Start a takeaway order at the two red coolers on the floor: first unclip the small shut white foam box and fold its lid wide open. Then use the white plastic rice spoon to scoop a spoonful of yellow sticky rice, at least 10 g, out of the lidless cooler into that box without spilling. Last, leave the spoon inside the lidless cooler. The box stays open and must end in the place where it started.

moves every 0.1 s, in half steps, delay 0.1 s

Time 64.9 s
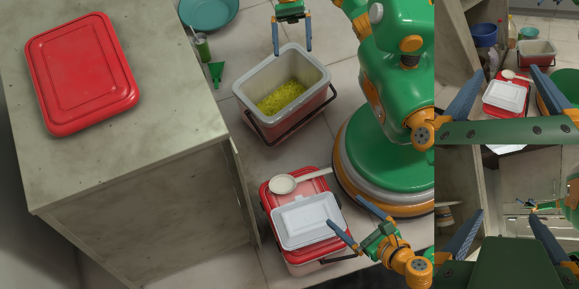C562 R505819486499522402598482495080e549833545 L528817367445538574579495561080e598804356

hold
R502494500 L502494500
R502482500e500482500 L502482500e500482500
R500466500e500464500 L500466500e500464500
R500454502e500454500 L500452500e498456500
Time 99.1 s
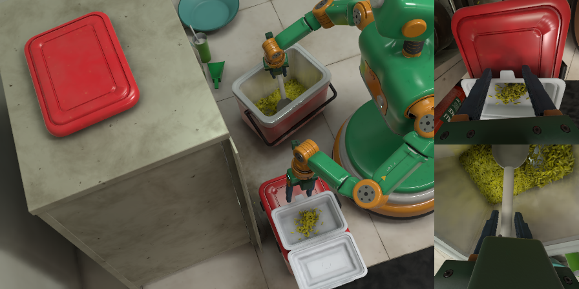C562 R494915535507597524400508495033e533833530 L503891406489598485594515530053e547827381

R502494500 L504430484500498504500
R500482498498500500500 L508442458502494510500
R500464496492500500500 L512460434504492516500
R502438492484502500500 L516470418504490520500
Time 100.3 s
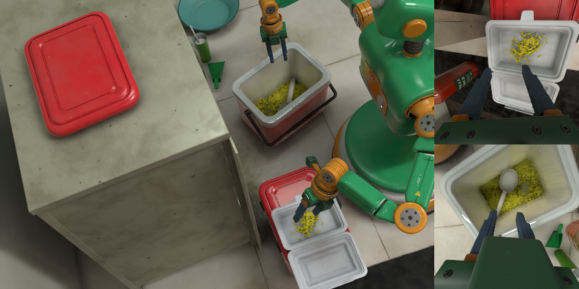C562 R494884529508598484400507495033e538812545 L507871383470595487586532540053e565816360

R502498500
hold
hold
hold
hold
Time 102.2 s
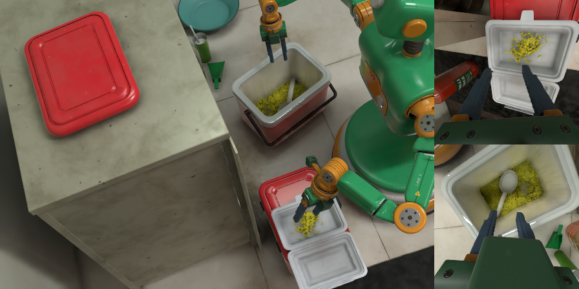C562 R494884529508598483400508495033e538812545 L507871383471595487586532540053e565816360

hold
hold
hold
hold
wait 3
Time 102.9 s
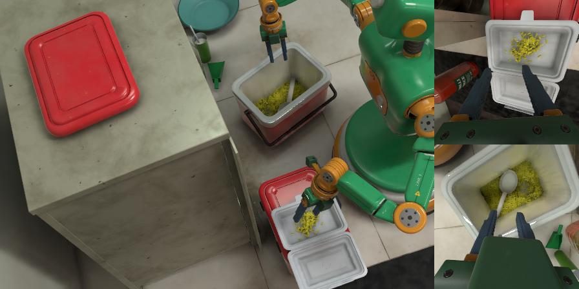C562 R494884529508598483400508495033e538812545 L507871383471595487586532540053e565816360

hold
hold
hold
hold
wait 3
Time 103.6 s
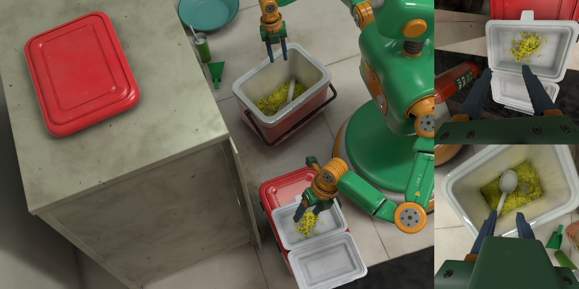C562 R494884529508598483400508495033e538812545 L507871383471595487586532540053e565816360

hold
hold
hold
hold
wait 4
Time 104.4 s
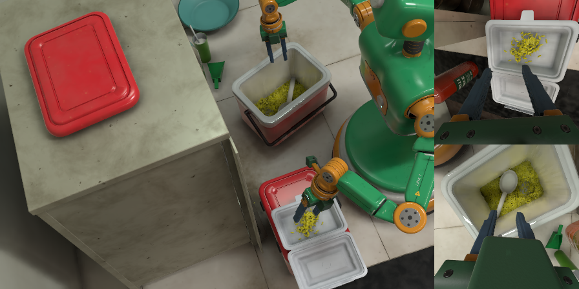C562 R494884529508598483400508495033e538812545 L507871383471595487586532540053e565816360

hold
hold
hold
hold
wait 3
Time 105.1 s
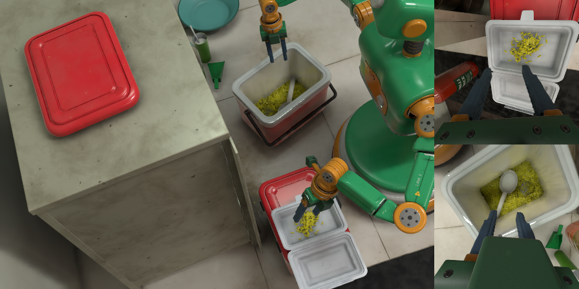C562 R494884529508598483400508495033e538812545 L507871383471595487586532540053e565816360

hold
hold
hold
hold
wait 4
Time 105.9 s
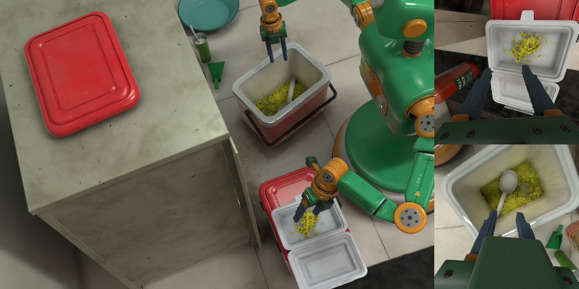C562 R494884529508598483400508495033e538812545 L507871383471595487586532540053e565816360

hold
hold
hold
hold
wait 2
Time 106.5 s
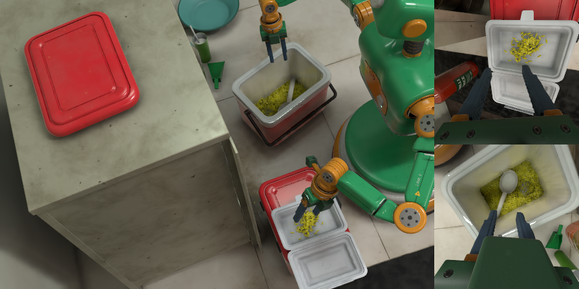C562 R494884529508598483400508495033e538812545 L507871383471595487586532540053e565816360

done
